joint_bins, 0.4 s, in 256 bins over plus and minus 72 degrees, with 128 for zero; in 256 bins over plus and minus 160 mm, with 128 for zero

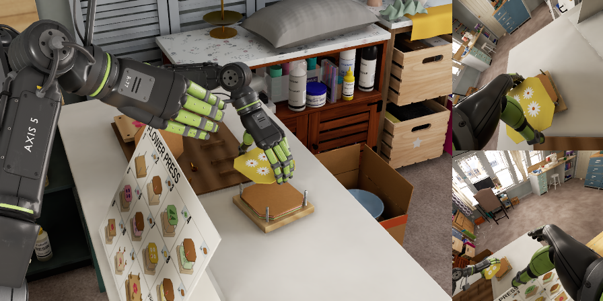R joints 80 72 -29 129 84 -90 108, 412 -241 479, 38 68 -63, 82 -56 -11, 96, tips 15 -12 123, 21 106 124, 4 106 125, -13 107 122, -28 104 102. L joints 57 21 -47 63 70 -69 -37, 609 110 92, 0 2 -100, -49 87 2, 96, tips 15 21 117, 21 -116 118, 4 -115 120, -13 -115 117, -27 -105 102. Torso joints 449. Base. Camera 357 -999 870, 13 83 -54, 98 -17 -4

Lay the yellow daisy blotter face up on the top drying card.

128 128 128 128 128 128 128 255 128 128 128 128 128 128 128 128 128 128 128 128 128 128 128 133 115 127 107 132 129 110 255 128 128 128 128 128 128 128 128 128 128 128 128 128 128 128 128 128 128 128
